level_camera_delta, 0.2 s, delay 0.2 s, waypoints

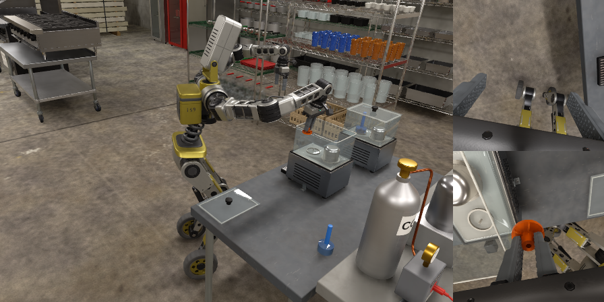R 405 646 1485, -13 98 14, -74 0 -67, 17. L 347 618 2043, 0 100 0, 23 0 -97, 110. Base. Camera 998, 2 47 88, 100 -4 0

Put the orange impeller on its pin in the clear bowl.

R558490583501493498492 L500500500 B500499500
